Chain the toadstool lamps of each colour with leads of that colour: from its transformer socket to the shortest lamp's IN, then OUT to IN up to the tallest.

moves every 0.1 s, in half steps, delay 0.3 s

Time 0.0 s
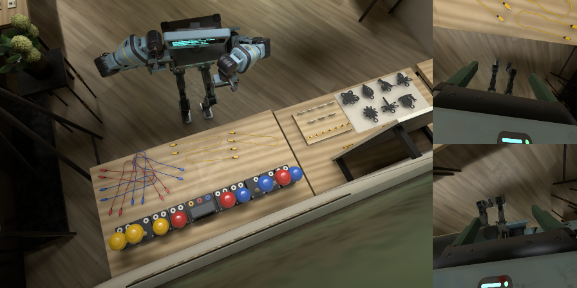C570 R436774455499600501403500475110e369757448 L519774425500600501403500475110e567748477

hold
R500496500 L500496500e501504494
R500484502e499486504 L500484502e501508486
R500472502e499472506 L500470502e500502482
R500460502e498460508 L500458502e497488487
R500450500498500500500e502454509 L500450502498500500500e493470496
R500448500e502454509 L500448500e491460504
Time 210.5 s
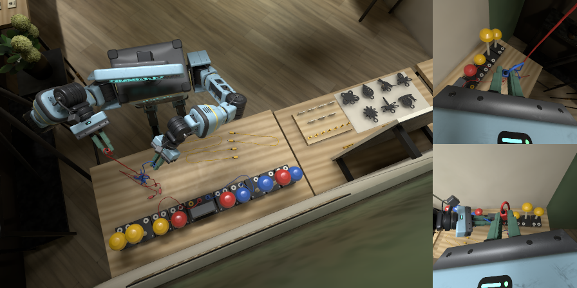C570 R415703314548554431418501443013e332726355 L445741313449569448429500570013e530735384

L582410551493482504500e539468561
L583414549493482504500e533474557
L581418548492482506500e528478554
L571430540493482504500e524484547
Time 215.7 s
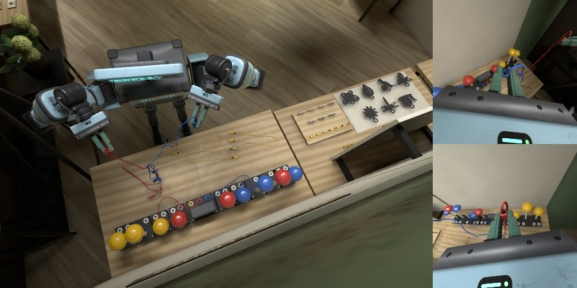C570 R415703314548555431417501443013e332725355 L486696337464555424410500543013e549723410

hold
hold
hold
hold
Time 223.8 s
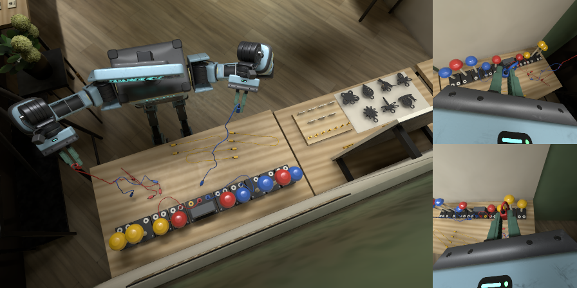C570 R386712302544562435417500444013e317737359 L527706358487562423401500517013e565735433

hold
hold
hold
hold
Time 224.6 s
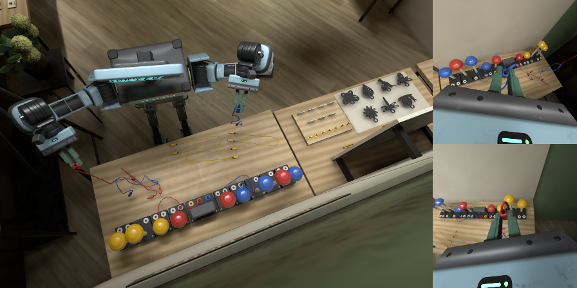C570 R386712302544562435417500444013e317737359 L527706358487562423401500517013e565735433

hold
hold
hold
hold
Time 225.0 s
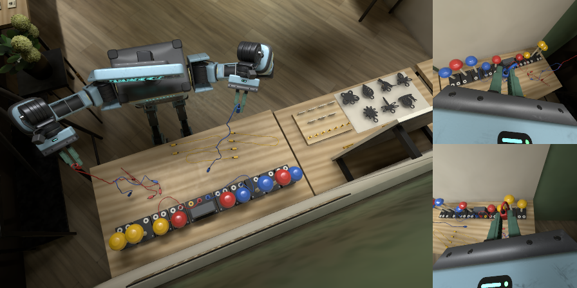C570 R386712302544562435417500444013e317737359 L527706358487562423401500517013e565735433

hold
hold
hold
hold
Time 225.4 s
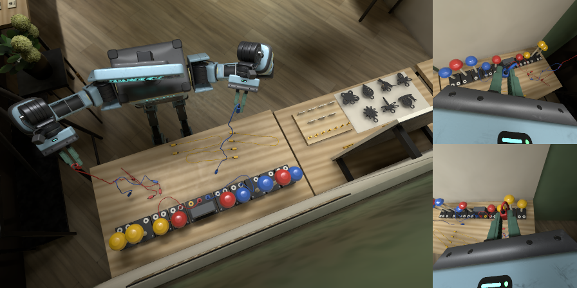C570 R386712302544562435417500444013e317737359 L527706358487562423401500517013e565735433

hold
hold
hold
hold
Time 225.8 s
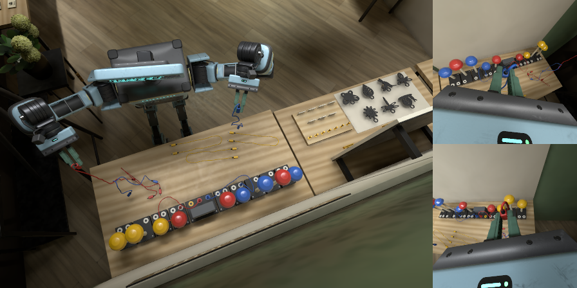C570 R386712302544562435417500444013e317737359 L527706358487562423401500517013e565735433

hold
hold
hold
hold
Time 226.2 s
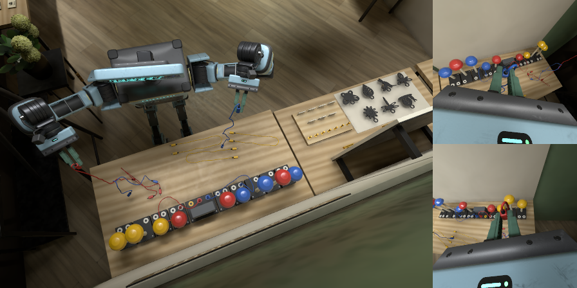C570 R386712302544562435417500444013e317737359 L527706358487562423401500517013e565735433

hold
hold
hold
hold
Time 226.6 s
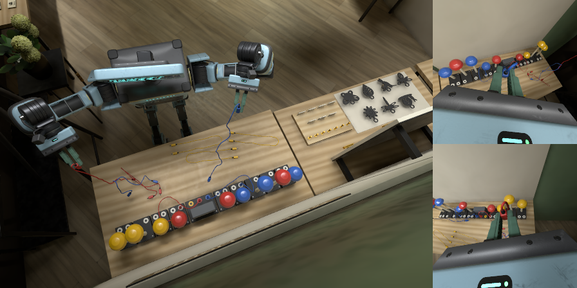C570 R386712302544562435417500444013e317737359 L527706358487562423401500517013e565735433

hold
hold
hold
hold
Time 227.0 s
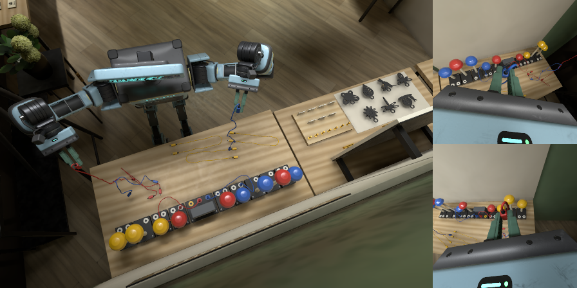C570 R386712302544562435417500444013e317737359 L527706358487562423401500517013e565735433

hold
hold
hold
hold
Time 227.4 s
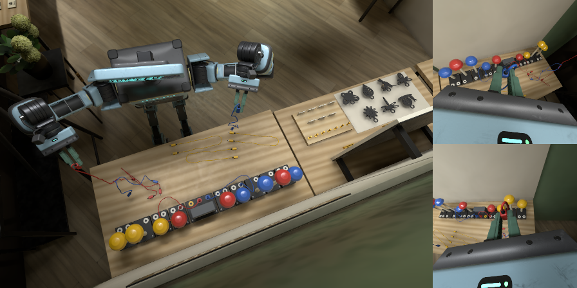C570 R386712302544562435417500444013e317737359 L527706358487562423401500517013e565735433

hold
hold
hold
hold
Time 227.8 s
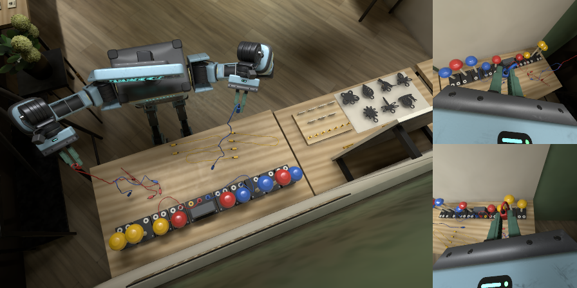C570 R386712302544562435417500444013e317737359 L527706358487562423401500517013e565735433

hold
hold
hold
hold
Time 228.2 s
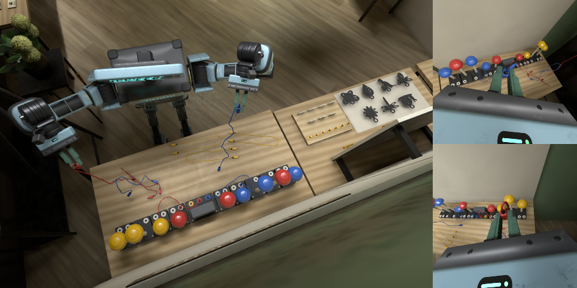C570 R386712302544562435417500444013e317737359 L527706358487562423401500517013e565735433

hold
hold
hold
hold
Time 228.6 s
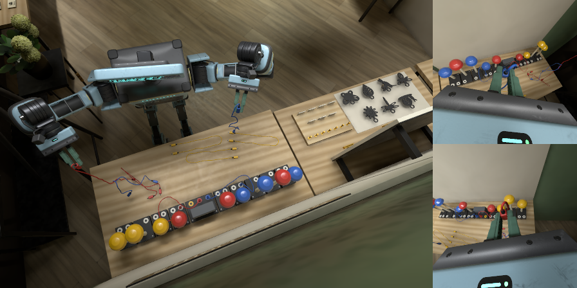C570 R386712302544562435417500444013e317737359 L527706358487562423401500517013e565735433

hold
hold
hold
hold
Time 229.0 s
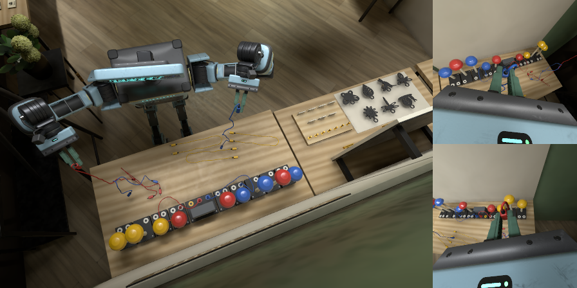C570 R386712302544562435417500444013e317737359 L527706358487562423401500517013e565735433

hold
hold
hold
hold
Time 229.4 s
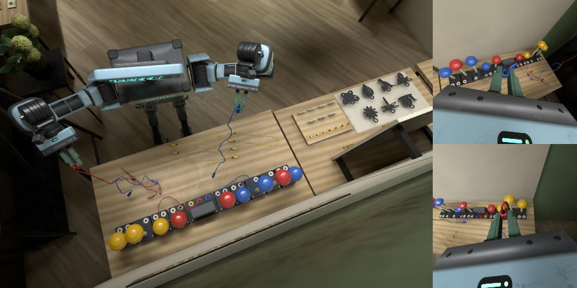C570 R386712302544562435417500444013e317737359 L527706358487562423401500517013e565735433

hold
hold
hold
hold
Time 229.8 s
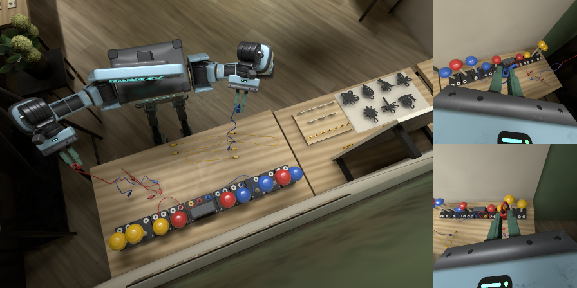C570 R386712302544562435417500444013e317737359 L527706358487562423401500517013e565735433

hold
hold
hold
hold
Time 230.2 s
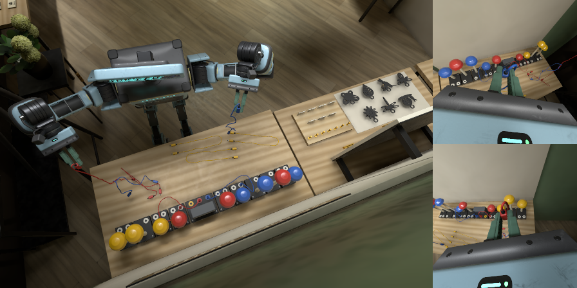C570 R386712302544562435417500444013e317737359 L527706358487562423401500517013e565735433

hold
hold
hold
hold
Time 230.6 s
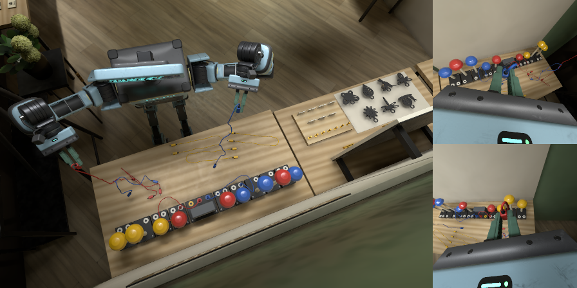C570 R386712302544562435417500444013e317737359 L527706358487562423401500517013e565735433

hold
hold
hold
hold
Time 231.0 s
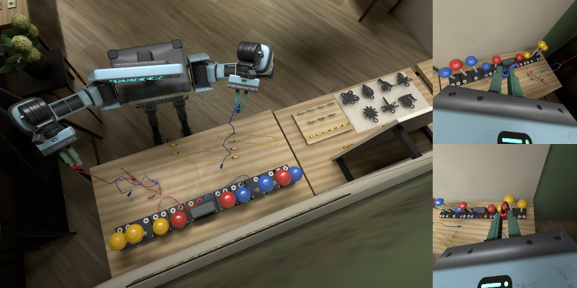C570 R386712302544562435417500444013e317737359 L527706358487562423401500517013e565735433

hold
hold
hold
hold
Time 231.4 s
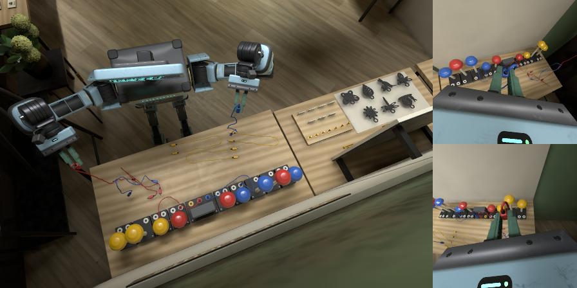C570 R386712302544562435417500444013e317737359 L527706358487562423401500517013e565735433

hold
hold
hold
L508498502503496503500
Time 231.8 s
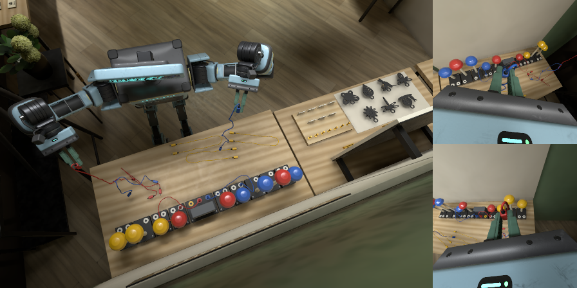C570 R386712302544562435417500444013e317737359 L527706358487562423401500517013e565735433

L516498502506492508500
L526498504507486514500
L534496504508480516500
L538496505508480518500
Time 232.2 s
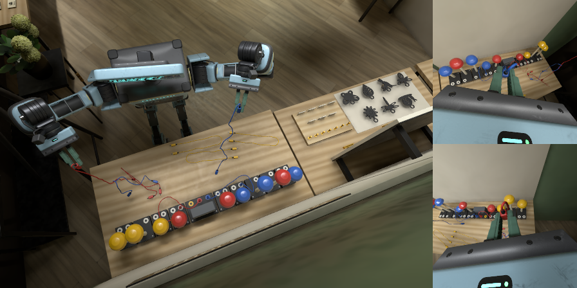C570 R386712302544562435417500444013e317737359 L528706358487563424401498515013e565735433

L536496505507480520500
L536496505505478522500e501498513
L537496507503478523500
L537494507501478523500
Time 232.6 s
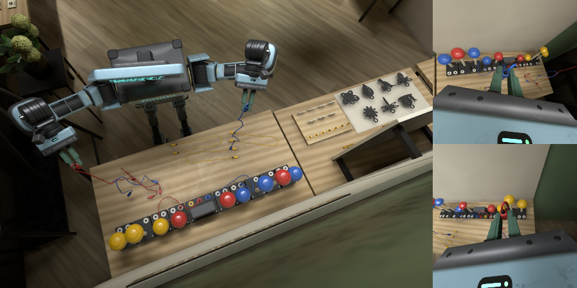C570 R386712302544562435417500444013e317737359 L536705359489566426401485500013e565735433

L538494505499476522500
L536496505496476524500
L536496505494478523500
L538494505492476523500
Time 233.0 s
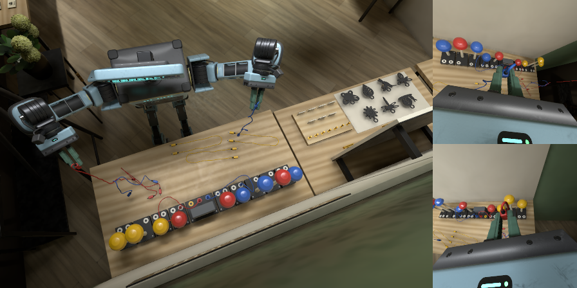C570 R386712303544562435417500444013e317737359 L544704361491566426407468483013e565735435

L535494506490476522500
L535496506489476522500
L536496505485476521500
L536494505483476521500
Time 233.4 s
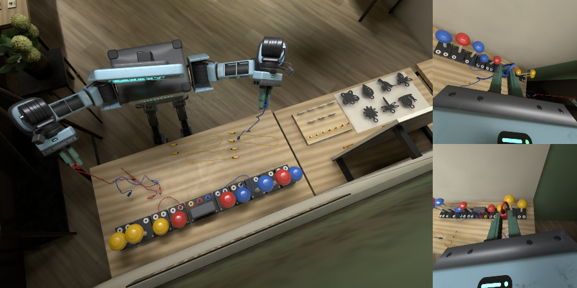C570 R386712302544562435417500444013e317737359 L552703362493561421419451469013e567738438

L538494505483474519500
L537494507487480513500
L535498506489486510500
L536514505495492505500
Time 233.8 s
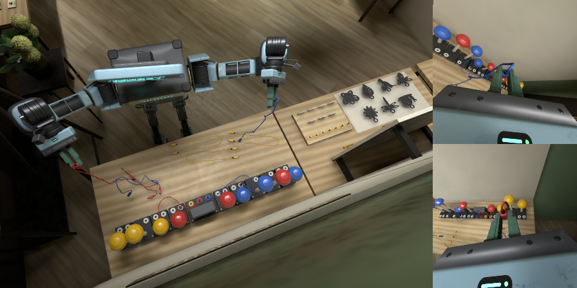C570 R386712302544562435417500444013e317737359 L560702363500551414435435461013e569742443

L534536504
L526570502500502498500
L513602497503504497500
L498622491505506495500
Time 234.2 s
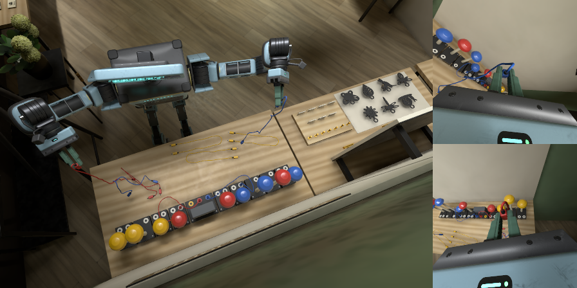C570 R386712302544562435417500444013e317737359 L568704364505546411442429460013e570746447

L484630488510508494500
L477630484510510492500
L474632481510512492500
L474632481510512492500
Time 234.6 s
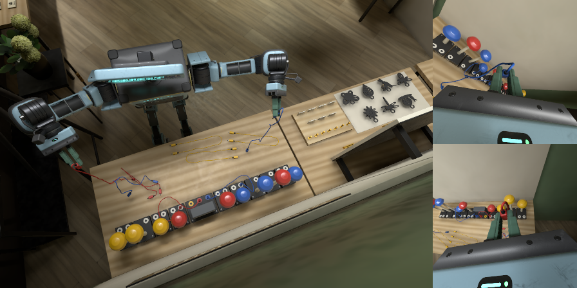C570 R386712303544562435417500444013e317737359 L570727363504548412439431460013e572758459

L474634481511510490500
L474630481511510490500
L472632481511512490500
Re500498500 L474630481509512490500e499510504
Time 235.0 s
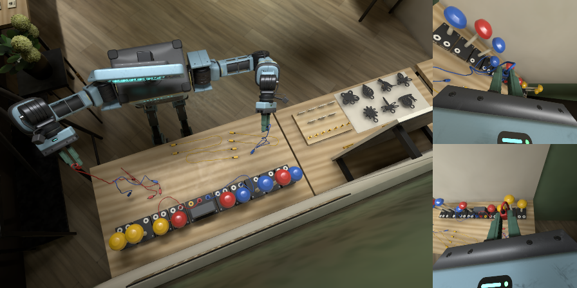C570 R386712302544562435417500444013e317737359 L564757359500554416432438460013e570765471

L474632479507510489500
L474628479507510489500
L473632477509510490500
L472624464507508489500
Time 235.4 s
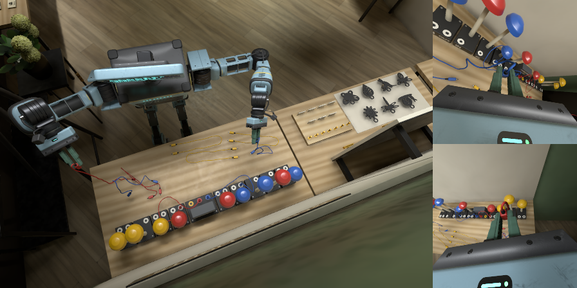C570 R386712302544562435417500444013e317737359 L558786355498560420424447462013e569767474

L468616447505506489500
L463590421508506485500
L462566400509504481500e505514359
L466548401510500476500
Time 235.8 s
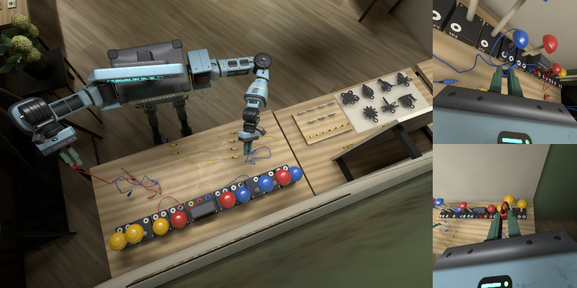C570 R386712303544562435417500444013e317737359 L552814348497564423418455465013e571768467

L472534413511498470500
L475530426514498468500
L481524436511498470500
L484524445509500473500
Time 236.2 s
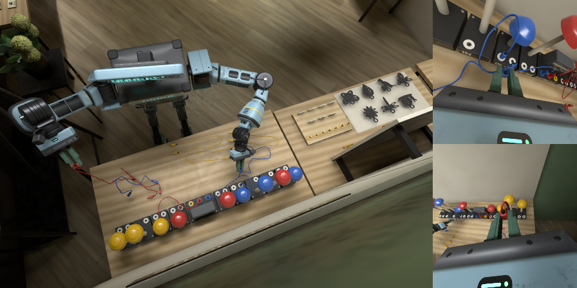C570 R386712302544563435417500444013e317737359 L544829328506570428411471465013e573771439

L486522455507500479500
L489516469503500486500
L493510478502500492500
L497506489501500496500
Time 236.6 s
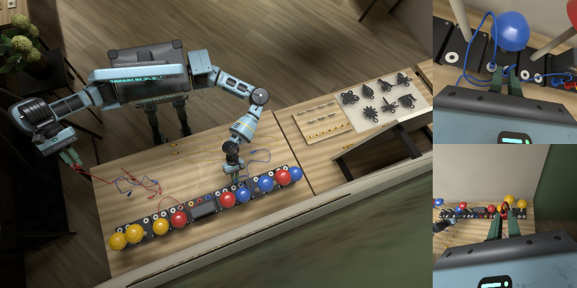C570 R386712302544562435417500444013e317737359 L540835314521572434407494463013e566774417

L499502496
hold
hold
L500500500
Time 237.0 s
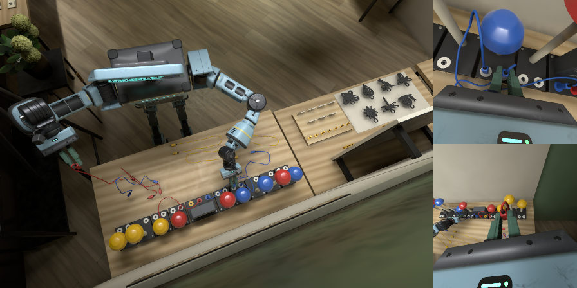C570 R386712302544562435417500444013e317737359 L538837310525572435407500463013e563776409

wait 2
L499504498504500501500e495492488
L499510496508500502500
L499510496506500501500
L499512498
L500512500
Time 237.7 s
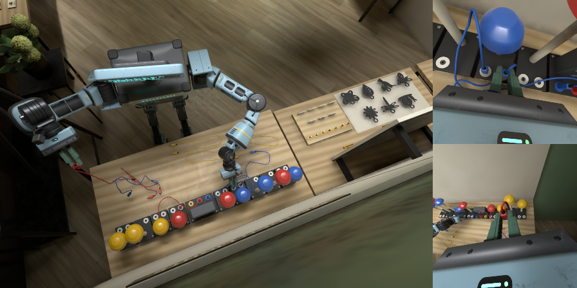C570 R386712303544562435417500444013e317737359 L538838310525573437407500463013e562775409

L500512500
L500514502502500500500
L500518502
L499518504
